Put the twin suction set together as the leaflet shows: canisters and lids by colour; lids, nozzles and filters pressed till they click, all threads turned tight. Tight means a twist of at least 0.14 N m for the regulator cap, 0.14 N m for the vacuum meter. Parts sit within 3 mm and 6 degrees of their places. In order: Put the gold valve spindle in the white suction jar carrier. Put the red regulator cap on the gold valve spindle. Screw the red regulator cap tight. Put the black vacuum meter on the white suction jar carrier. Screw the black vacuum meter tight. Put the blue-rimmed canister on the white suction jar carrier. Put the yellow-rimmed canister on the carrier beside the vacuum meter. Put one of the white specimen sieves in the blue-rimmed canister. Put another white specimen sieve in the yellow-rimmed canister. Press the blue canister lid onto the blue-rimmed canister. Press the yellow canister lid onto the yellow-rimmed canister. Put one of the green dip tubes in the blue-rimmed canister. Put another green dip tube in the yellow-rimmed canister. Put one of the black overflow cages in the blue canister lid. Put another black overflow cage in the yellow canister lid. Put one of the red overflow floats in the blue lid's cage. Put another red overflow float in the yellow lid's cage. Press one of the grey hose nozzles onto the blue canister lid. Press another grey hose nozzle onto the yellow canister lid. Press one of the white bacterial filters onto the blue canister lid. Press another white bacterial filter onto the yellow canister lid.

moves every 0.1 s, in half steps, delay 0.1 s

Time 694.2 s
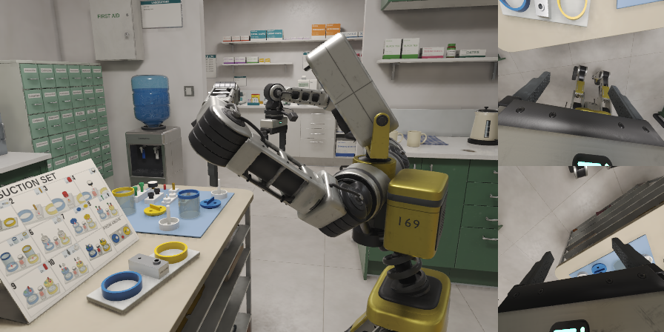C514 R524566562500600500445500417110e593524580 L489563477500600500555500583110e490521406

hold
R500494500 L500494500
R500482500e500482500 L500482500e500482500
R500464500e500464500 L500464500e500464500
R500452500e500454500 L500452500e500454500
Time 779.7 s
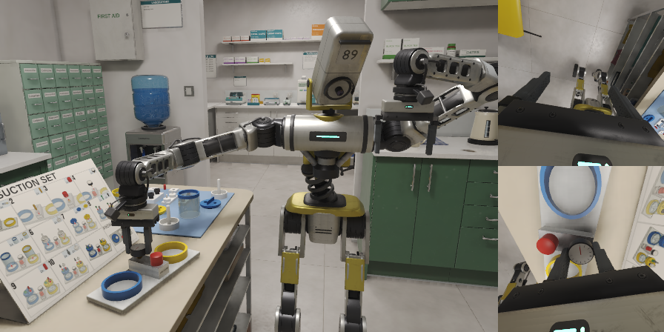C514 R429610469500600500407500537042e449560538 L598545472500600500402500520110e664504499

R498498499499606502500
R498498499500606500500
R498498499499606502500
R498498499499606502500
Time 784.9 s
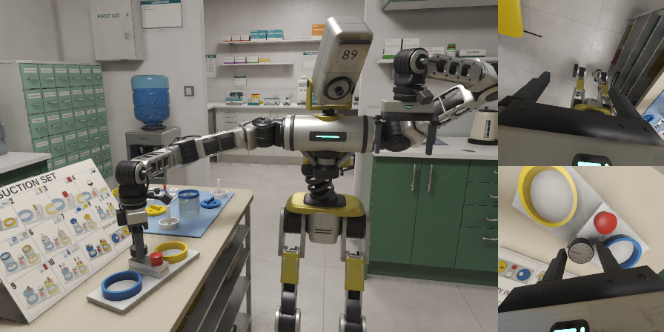C514 R429610469500600500559500419055e448557538 L598545472500600500402500520110e664504499

R500500500500396500500
R498500499500428500500
R498500499500470500500
R500500500
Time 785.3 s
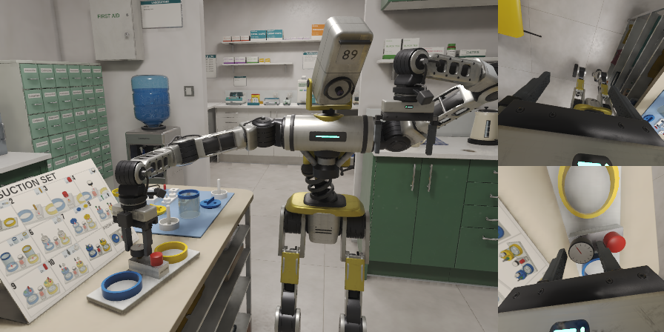C514 R428610469500600500591500459055e448557538 L598545472500600500402500520110e664504499

R502500501500500500460
R500500500500500500460
R500500500500500500460
R498500499500502500490
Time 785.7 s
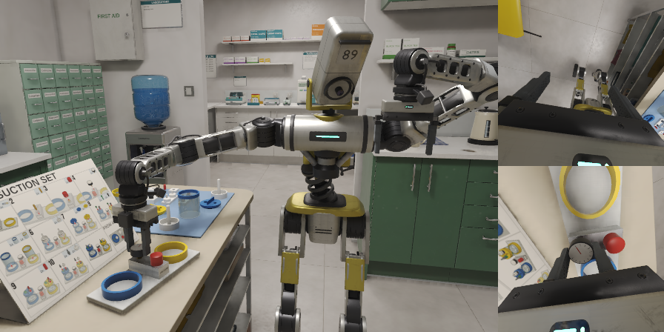C514 R429610469500600500591500459042e448557538 L598545472500600500402500520110e664504499

R498500499500504500490
R498500499500536500490
R498500499500576500500
R500500500500600500500
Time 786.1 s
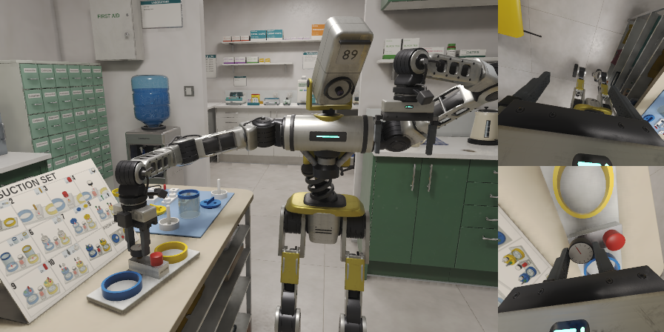C514 R429610469500600500571500429042e448557538 L598545472500600500402500520110e664504499

R500500500500606500500
R500500500500608500500
R500500500500606500500
R498500499500606500500
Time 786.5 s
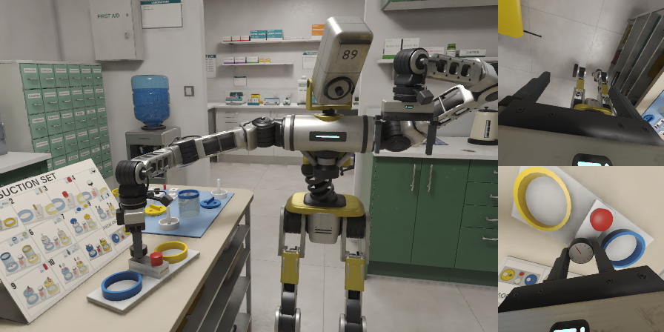C514 R429610469500600500500500400042e448558538 L598545472500600500402500520110e664504499

R498500499500606500500
R498500499500606500500
R498500499500606500500
R498500499500608500500
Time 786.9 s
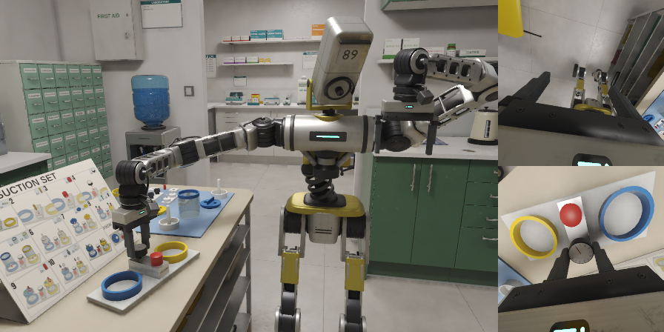C514 R429610469500600500437500422042e448558538 L598545472500600500402500520110e664504499

R498500499500608500500
R498500499500606500500
R498500499500606500500
R498500499500606500500
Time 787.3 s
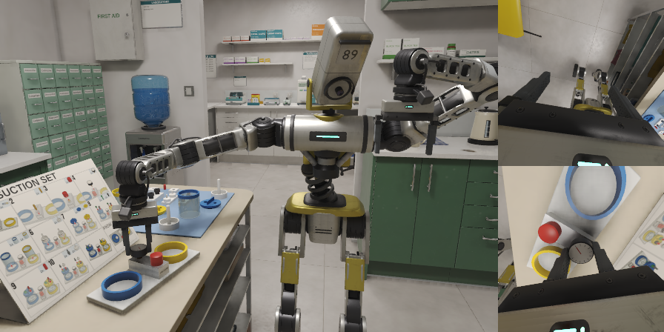C514 R429610469500600500401500489042e449559538 L598545472500600500402500520110e664504499

R498500499500606500500
R498500499500606500500
R498500499500608500500
R498498499500608500500
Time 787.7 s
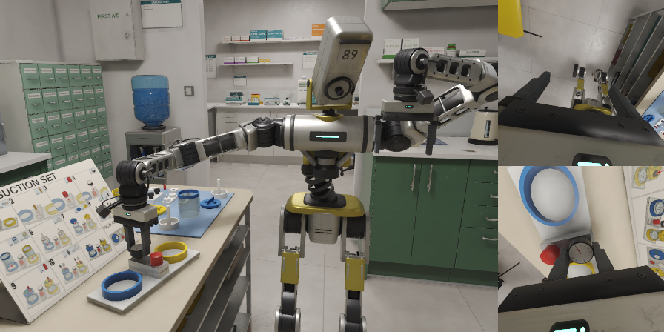C514 R429610469500600500429500570042e449560538 L598545472500600500402500520110e664504499

R498498499500606500500
R498498499500606500500
R498498499500606500500
R498498499500606500500
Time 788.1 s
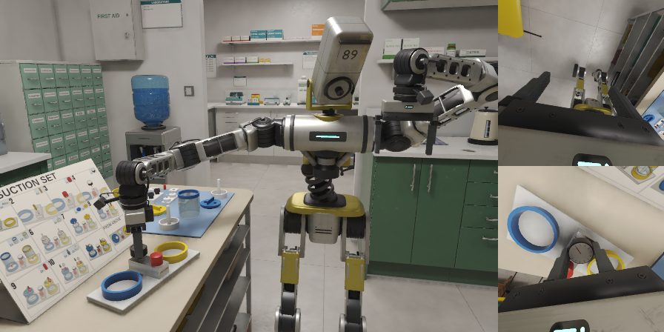C514 R429610469500600500488500599042e449561538 L598545472500600500402500520110e664504499

R498498499500606500500
R498498499500608500500
R498498499500608500500
R498498499500606500500
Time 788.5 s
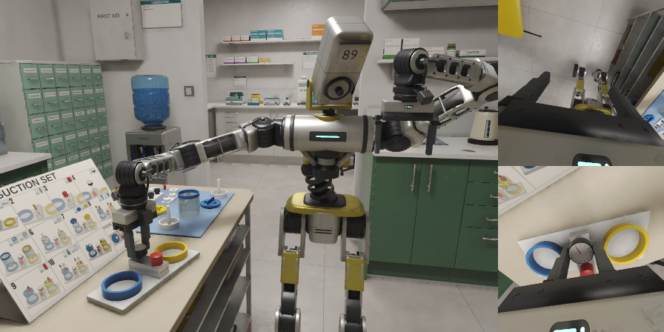C514 R429610469500600500569500572042e450562537 L598545472500600500402500520110e664504499

R498498499499606502500
R498498499499606502500
R498498499500604500500
R498498499500572500500
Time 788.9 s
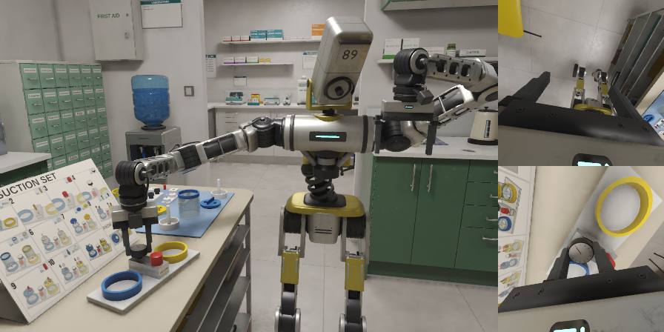C514 R429610469500600500599500513042e450563537 L598545472500600500402500520110e664504499

R498498499499530502500
hold
hold
R498498499500500500513
hold
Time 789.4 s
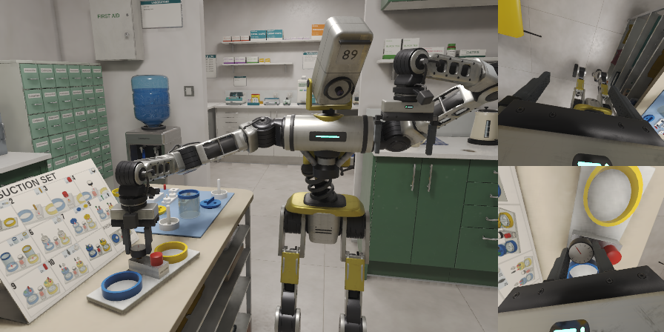C514 R429610469500600500600500500042e450563537 L598545472500600500402500520110e664504499

hold
hold
hold
R502502501500492500500
R499504502500480500500
